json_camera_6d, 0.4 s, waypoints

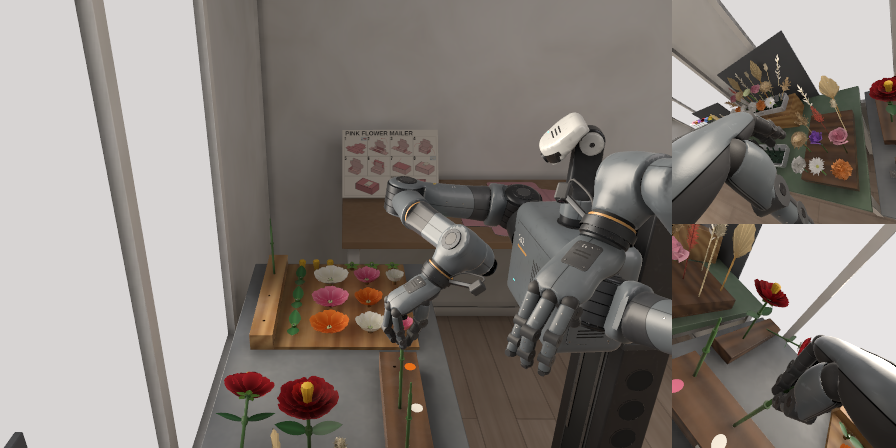R 136 233 1120, -6 92 40, -96 5 -26, 0, tips 16 38 123, 24 50 125, 6 52 124, -13 41 61. L 276 144 727, 0 91 42, 80 -25 55, 96, tips 17 13 122, 29 -106 123, 6 -107 125, -18 -107 121. Base. Camera 910, -1 -91 -42
{"right": {"position": [0.136, 0.233, 1.120], "rotation": [0.259, 0.396, -0.881, -0.964, 0.050, -0.261], "gripper": 0.000, "thumb": [0.016, 0.038, 0.123], "index": [0.024, 0.050, 0.125], "middle": [0.006, 0.052, 0.124], "ring": [-0.013, 0.041, 0.061]}, "left": {"position": [0.276, 0.144, 0.727], "rotation": [-0.605, -0.332, 0.724, 0.797, -0.254, 0.549], "gripper": 0.096, "thumb": [0.017, 0.013, 0.122], "index": [0.029, -0.106, 0.123], "middle": [0.006, -0.107, 0.125], "ring": [-0.018, -0.107, 0.121]}, "base": [0.000, 0.000, 0.000]}

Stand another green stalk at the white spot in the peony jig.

{"right": {"position": [0.136, 0.255, 1.130], "rotation": [0.259, 0.396, -0.881, -0.964, 0.050, -0.261], "gripper": 0.000, "thumb": [0.017, 0.043, 0.122], "index": [0.024, 0.047, 0.124], "middle": [0.006, 0.051, 0.124], "ring": [-0.013, 0.041, 0.061]}, "left": {"position": [0.276, 0.143, 0.727], "rotation": [-0.600, -0.330, 0.729, 0.800, -0.254, 0.543], "gripper": 0.096, "thumb": [0.017, 0.013, 0.122], "index": [0.029, -0.106, 0.123], "middle": [0.006, -0.107, 0.125], "ring": [-0.018, -0.107, 0.121]}, "base": [0.000, 0.000, 0.000]}
